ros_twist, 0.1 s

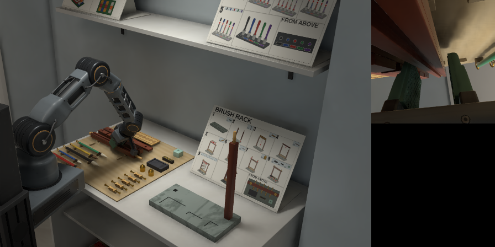R 552 3 44, 17 62 -76, -96 27 1, 36. Base. Camera -915 -1003 986, 82 37 -43, 42 -91 2

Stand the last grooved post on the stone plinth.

twist: {linear: {x: -0.003, y: -0.001, z: -0.039}, angular: {x: -0.03, y: -0.05, z: 0.01}}
gripper: {position: 0.036}
cmd_vel: {linear: {x: 0.000, y: 0.000}, angular: {z: 0.00}}
